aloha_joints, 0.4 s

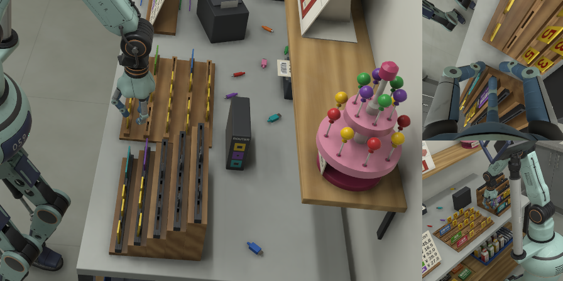R joints -15 13 124 -3 35 0, 359 100 947, 0 1 -100, 95 30 0, 30, tips 0 -23 147, 19 11 146, -20 12 147. Torso joints 274. Base. Camera 804 -989 2132, -14 67 -73, 94 32 11
[-0.259, 0.221, 2.166, -0.049, 0.619, -0.006, 0.21, 0.000, -0.023, 0.147, 0.019, 0.011, 0.146, -0.020, 0.012, 0.147, 0.274, 0.000, 0.000, 0.000]

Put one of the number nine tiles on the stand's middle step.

[-0.395, 0.264, 2.248, -0.098, 0.500, 0.184, 0.21, 0.000, -0.023, 0.147, 0.019, 0.011, 0.146, -0.019, 0.012, 0.147, 0.274, 0.000, 0.000, 0.000]
